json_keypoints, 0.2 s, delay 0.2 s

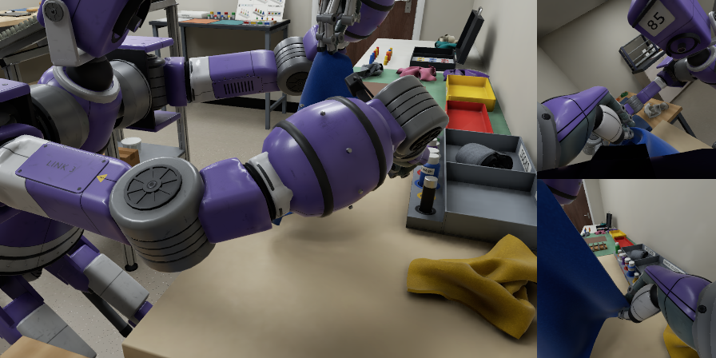R 568 98 148, -49 33 -81, 56 83 0, 0, tips 15 36 126, 24 49 125, 7 51 126, -10 40 66. L 483 108 342, -12 -40 -91, 28 86 -42, 0, tips 14 -38 125, 24 -51 126, 6 -51 126, -10 -43 55. Base. Camera 629 -566 455, -30 84 -45, 94 34 0
{"right": {"points": [626.3, 58.3, 245.2, 562.3, 89.4, 148.0, 573.5, 106.0, 148.1], "thumb": [14.8, 35.7, 125.6], "index": [24.3, 49.1, 125.3], "middle": [6.8, 51.3, 126.3], "ring": [-9.7, 40.1, 65.6]}, "left": {"points": [498.2, 155.7, 450.9, 486.0, 116.3, 337.8, 480.5, 99.0, 346.2], "thumb": [13.7, -37.8, 124.8], "index": [23.8, -51.4, 125.8], "middle": [6.3, -50.7, 126.0], "ring": [-10.1, -43.1, 55.5]}, "base": [0.0, 0.0, 0.000]}

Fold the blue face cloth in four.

{"right": {"points": [626.3, 58.4, 245.2, 562.3, 89.3, 148.0, 573.6, 106.2, 148.0], "thumb": [18.8, 69.9, 110.6], "index": [18.1, 33.0, 118.2], "middle": [4.8, 36.2, 117.2], "ring": [-9.7, 40.2, 59.9]}, "left": {"points": [498.4, 155.6, 451.1, 486.2, 116.1, 338.0, 480.7, 98.9, 346.4], "thumb": [18.6, -69.2, 110.2], "index": [19.5, -35.9, 118.7], "middle": [4.6, -35.4, 117.1], "ring": [-10.1, -42.4, 56.0]}, "base": [0.0, 0.2, 0.000]}
